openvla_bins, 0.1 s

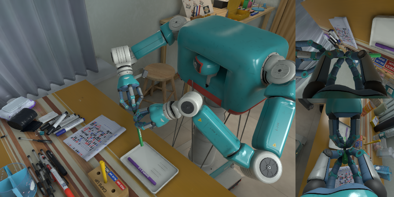R -55 35 793, 23 96 -16, -95 20 -23, 5, tips 0 -10 121, 11 0 122, 0 8 121, -8 0 121. L -36 86 779, -80 32 50, 56 69 46, 8, tips 0 11 121, 12 0 121, 0 -11 121, -11 0 122. Base. Camera 680, 0 -79 -61

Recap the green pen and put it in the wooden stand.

128 130 128 128 128 128 0 128 128 128 128 128 128 128 128 128 128 128 128 127 126 128 128 128 128 0 128 128 128 128 128 128 128 128 128 128 128 128 128 128 128
